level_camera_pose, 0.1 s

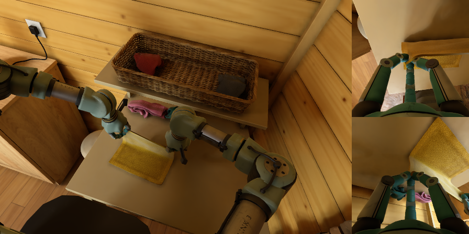R 50 741 417, -4 99 16, -95 -9 29, 0, tips 0 -6 147, 4 8 148, -5 4 148. L -175 750 486, 13 98 16, 98 -14 10, 0, tips 0 6 147, 8 -6 147, -4 -3 147. Base. Camera 874, 6 79 61, 100 -7 0
R512685354496599516405491529000t500500500i500500500m500500500 L456687371513598516598486510000t500500500i500500500m500500500 B500500500

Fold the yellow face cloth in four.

R513686355496599516405491529057t500535472i460472454m541475453 L456688372513598517598486510056t500464471i460524456m540524454
